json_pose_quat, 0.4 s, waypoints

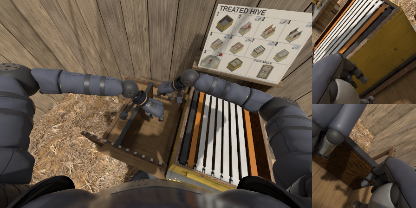R 532 -49 293, 13 -5 -99, 35 94 0, 16, tips 14 25 124, 15 68 126, 7 43 73, -10 40 66, -21 39 59. L 401 2 291, 13 -5 -99, 34 94 0, 15, tips 15 -25 124, 15 -68 125, 7 -43 74, -10 -40 65, -22 -39 58. Base. Head 0 54. Camera 123 0 807, 58 0 -81, 0 -100 0
{"right": {"position": [0.532, -0.049, 0.293], "rotation": [0.068, 0.178, 0.981, -0.014], "gripper": 0.016, "thumb": [0.014, 0.025, 0.124], "index": [0.015, 0.068, 0.126], "middle": [0.007, 0.043, 0.073], "ring": [-0.010, 0.040, 0.066], "little": [-0.021, 0.039, 0.059]}, "left": {"position": [0.401, 0.002, 0.291], "rotation": [0.068, 0.174, 0.982, -0.013], "gripper": 0.015, "thumb": [0.015, -0.025, 0.124], "index": [0.015, -0.068, 0.125], "middle": [0.007, -0.043, 0.074], "ring": [-0.010, -0.040, 0.065], "little": [-0.022, -0.039, 0.058]}, "base": [0.000, 0.000, 0.000], "head": [0.001, 0.948]}

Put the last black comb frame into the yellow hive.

{"right": {"position": [0.565, 0.076, 0.283], "rotation": [0.072, 0.174, 0.982, -0.013], "gripper": 0.015, "thumb": [0.015, 0.025, 0.124], "middle": [0.007, 0.043, 0.074], "little": [-0.021, 0.039, 0.060]}, "left": {"position": [0.433, 0.128, 0.279], "index": [0.015, -0.068, 0.126], "ring": [-0.010, -0.040, 0.066], "little": [-0.021, -0.039, 0.059]}}
